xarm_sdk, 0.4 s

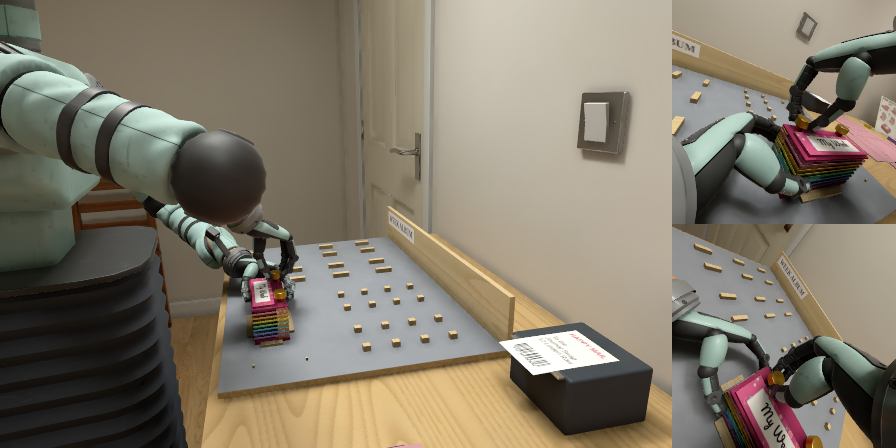R 380 -86 92, -1 0 -100, 97 25 -1, 13, tips 12 26 104, 20 52 106, 5 50 104. L 363 -73 45, -11 -93 -34, -99 11 1, 58, tips 13 -4 104, 18 -74 105, 3 -74 105. Base. Camera 271 -861 392, 27 92 -27, 96 -29 -4
right.set_servo_cartesian([379.7, -86.1, 91.8, -179.5, -0.1, 104.7])
right.set_gripper_position(133)
right.move_thumb(11.9, 26.2, 103.7)
right.move_index(20.3, 52.4, 105.6)
right.move_middle(5.4, 50.5, 104.1)
left.set_servo_cartesian([362.5, -72.7, 44.9, 179.0, -70.0, -95.5])
left.set_gripper_position(609)
left.move_thumb(12.7, -3.9, 104.1)
left.move_index(17.9, -74.2, 105.3)
left.move_middle(3.5, -74.3, 105.2)
base.move(0.0, 0.0, 0.0)

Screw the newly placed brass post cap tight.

right.set_servo_cartesian([379.1, -84.5, 92.5, -180.1, -0.1, 95.0])
right.set_gripper_position(0)
right.move_thumb(17.4, 42.1, 98.6)
right.move_index(18.3, 42.1, 102.7)
right.move_middle(5.3, 46.0, 102.5)
left.set_servo_cartesian([362.5, -72.6, 45.0, 179.0, -70.0, -95.5])
left.set_gripper_position(586)
left.move_thumb(12.7, -5.6, 104.6)
left.move_index(17.9, -74.0, 105.3)
left.move_middle(3.4, -74.1, 105.1)
base.move(0.0, 0.2, 0.0)
